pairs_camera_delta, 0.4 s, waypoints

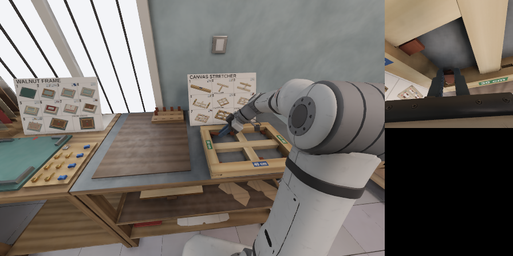R 150 28 663, -55 57 60, -25 58 -78, 19. Base. Camera 461, 0 -80 -60

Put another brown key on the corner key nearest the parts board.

position x=-7 y=+1 z=+6 rotation rx=+0.0 ry=+0.0 rz=-0.1 grip=-1 | base forward=+0 left=+0 turn_left=+0.0
